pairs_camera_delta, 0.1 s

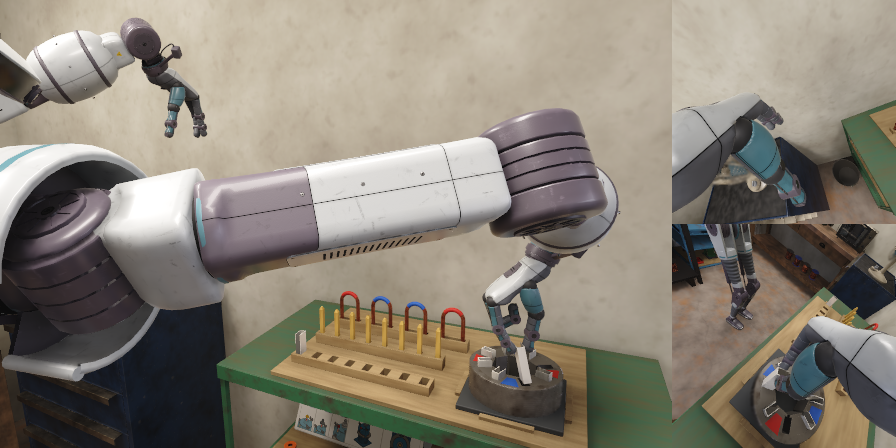R 358 235 883, 18 98 7, -96 16 24, 2, tips 22 42 153, 24 72 155, 9 56 78. L -414 -257 1238, 3 98 20, -30 20 -93, 119, tips 21 14 152, 30 -130 154, 6 -130 154. Base. Camera 582, -3 -98 -20

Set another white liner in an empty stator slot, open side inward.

R: position x=-3 y=+3 z=+5 grip=-2 thumb thumb_x=+1 thumb_y=+7 thumb_z=-3 index index_x=+1 index_y=-9 index_z=-3 middle middle_x=+0 middle_y=+0 middle_z=+0 | L: position x=+0 y=+0 z=+0 | base forward=+0 left=+0 turn_left=+0.0
